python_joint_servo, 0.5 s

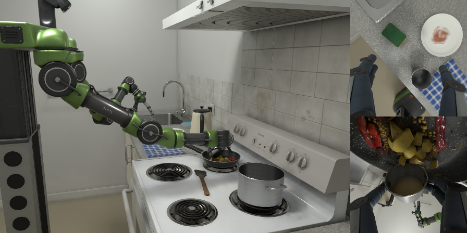R joints -4 50 35 73 -49 145, 795 15 995, 0 77 -63, -91 -26 -32, 69, tips 0 -47 145, 12 41 146, -12 38 146. L joints 53 37 89 45 -107 95, 520 673 1085, 25 25 -94, 70 -71 0, 126, tips 0 75 145, 12 -74 147, -12 -74 147. Torso joints 655. Camera 212 -1254 1467, 27 94 -21, 96 -27 0
right.servo_j([-0.066, 0.873, 0.606, 1.275, -0.854, 2.524])
right.gripper.move(0.069)
right.move_thumb(0.000, -0.047, 0.145)
right.move_index(0.012, 0.041, 0.146)
right.move_middle(-0.012, 0.038, 0.146)
left.servo_j([0.934, 0.652, 1.560, 0.788, -1.868, 1.657])
left.gripper.move(0.126)
left.move_thumb(0.000, 0.075, 0.145)
left.move_index(0.012, -0.074, 0.147)
left.move_middle(-0.012, -0.074, 0.147)
torso.move(0.655)

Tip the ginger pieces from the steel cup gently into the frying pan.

right.servo_j([-0.056, 0.892, 0.574, 1.332, -0.874, 2.537])
right.gripper.move(0.055)
right.move_thumb(0.000, -0.023, 0.142)
right.move_index(0.012, 0.021, 0.143)
right.move_middle(-0.012, 0.018, 0.142)
